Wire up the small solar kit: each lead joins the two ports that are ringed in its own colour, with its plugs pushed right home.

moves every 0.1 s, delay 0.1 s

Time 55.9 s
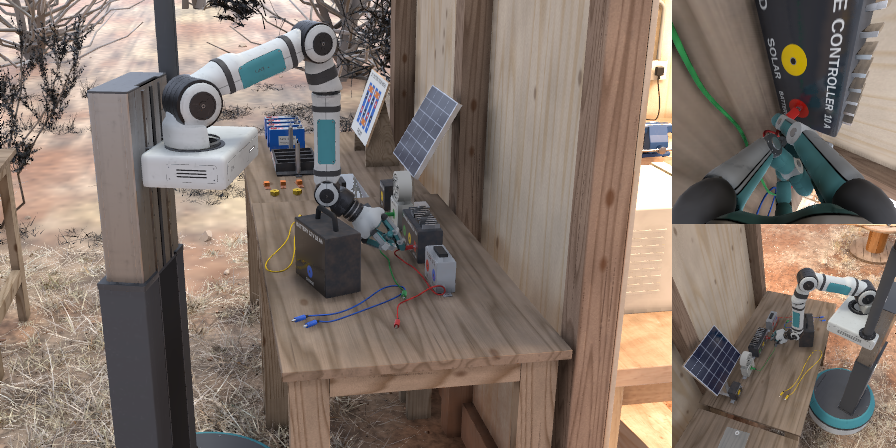C520 R545717807579561497531457415030t500532591i499490647m496508647r484522608l518505606e487577803

R505498501
R507497501
R508496502
R509496502
hold
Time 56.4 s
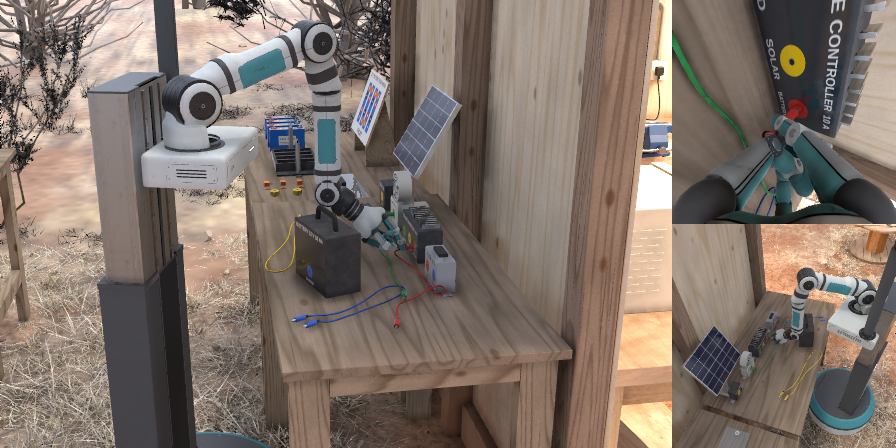C520 R545717807579561497531457415030t500532590i497490647m494508647r484522608l518505606e486577803

hold
R505499500
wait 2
R508498501
R510498502
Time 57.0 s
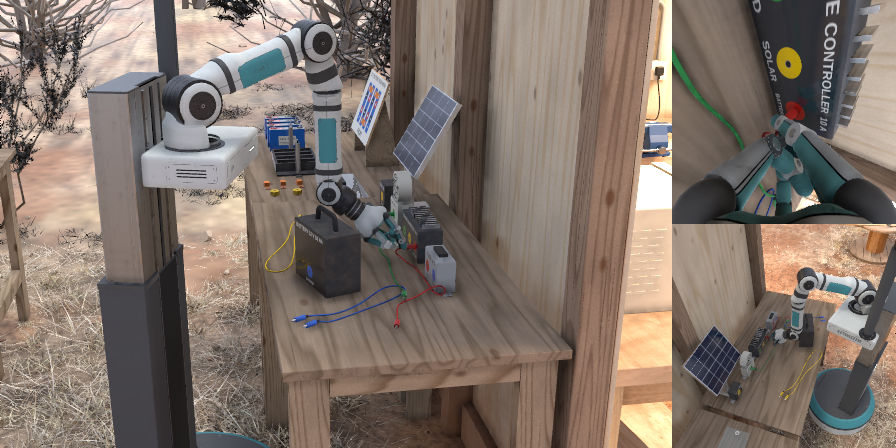C520 R546716808579561497531457415030t500532591i498490647m494508647r484522608l518505606e487577802

hold
R508499501
hold
hold
R504500500i511504505
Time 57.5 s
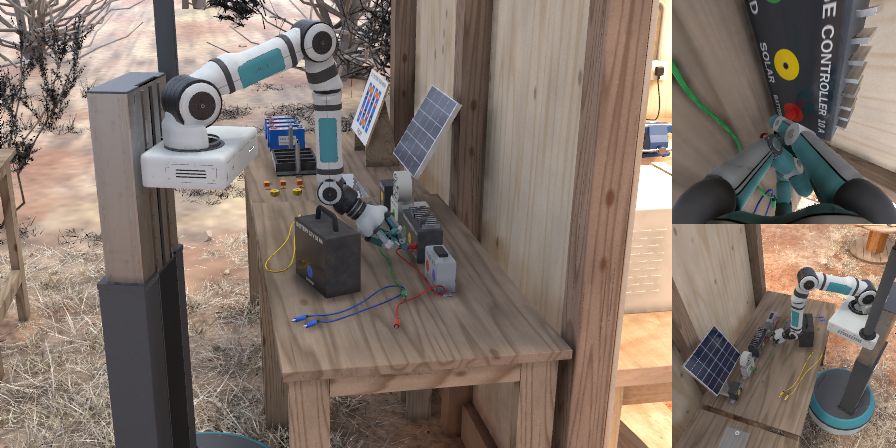C520 R547716808579561497531457415030t500532591i496489646m493507646r484522608l518506606e487577802

R500500499m511502504
R496501499m510501504
R494501498
R492501498
